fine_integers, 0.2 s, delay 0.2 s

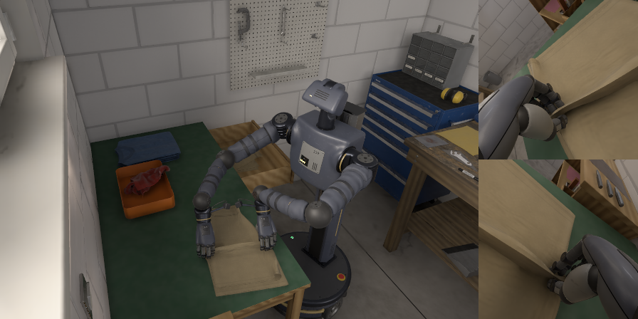R 654 -43 184, 1 0 -100, 47 88 0, 9, tips 15 33 124, 22 55 127, 4 61 126, -14 61 124, -31 64 112. L 457 61 184, 0 0 -100, -47 -88 0, 11, tips 16 -41 123, 21 -68 125, 4 -66 125, -13 -70 123, -29 -71 111. Base. Camera 1172 766 1333, -52 -63 -58, -77 63 1
65363,-4266,18427,7645,30425,57,915,1538,3339,12401,2209,5450,12681,420,6057,12631,-1381,6115,12390,-3143,6411,11240,45693,6125,18352,30472,-7636,24,1094,1620,-4105,12269,2080,-6759,12474,393,-6640,12497,-1301,-7005,12306,-2857,-7120,11143,0,0,0

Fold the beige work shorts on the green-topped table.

65422,-4237,18162,7656,30438,47,8753,1497,-770,12122,1889,10033,11990,371,9136,12451,-1254,8977,12204,-2711,9156,10882,45700,6204,18210,30455,-7624,-28,9147,1547,1026,12106,2102,-9826,12368,408,-9794,12430,-1229,-9018,12155,-2743,-9122,10886,3,0,0
